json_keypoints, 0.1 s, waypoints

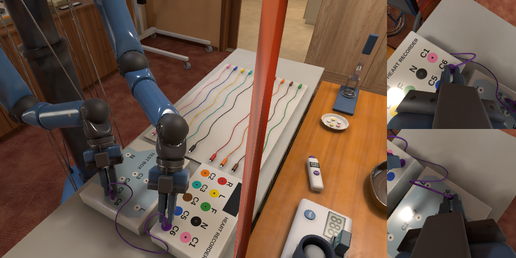R 553 -105 71, 51 -27 -82, -46 -89 0, 12. L 729 -42 82, 37 -45 -82, -78 -63 0, 12. Base. Camera 1037 -214 677, -57 49 -66, 67 75 -1
{"right": {"points": [491.1, -73.0, 169.1, 560.1, -90.9, 71.3, 545.6, -118.9, 71.3]}, "left": {"points": [684.8, 12.1, 179.4, 716.7, -51.5, 81.5, 741.1, -31.6, 81.6]}, "base": [0.0, 0.0, 0.000]}

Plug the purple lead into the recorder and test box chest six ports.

{"right": {"points": [492.1, -73.4, 164.4, 557.8, -96.0, 66.1, 548.5, -113.8, 66.0]}, "left": {"points": [684.2, 11.3, 173.5, 720.6, -48.7, 75.7, 736.4, -35.8, 75.8]}, "base": [0.1, 0.1, 0.000]}
